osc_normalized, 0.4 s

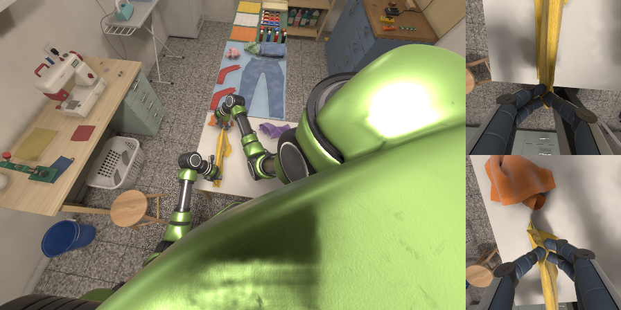R 572 -301 974, 0 0 -100, -69 -73 0, 0, tips 0 -4 145, 12 9 147, -12 10 146. L 327 -76 974, 0 0 -100, -69 -73 0, 0, tips 0 8 145, 12 -4 146, -12 -4 146. Base. Head -34 66. Camera 83 -35 1788, 33 -23 -91, -57 -82 0

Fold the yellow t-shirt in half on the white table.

[0.032, 0.028, 0.008, 0.000, 0.000, 0.000, 1.00, 0.000, 0.000, 0.000, 0.000, 0.000, 0.000, 0.000, 0.000, 0.000, 0.029, 0.032, 0.011, 0.000, 0.000, 0.000, 1.00, 0.000, 0.000, 0.000, 0.000, 0.000, 0.000, 0.000, 0.000, 0.000, 0.000, 0.000, 0.000, 0.000, 0.000]
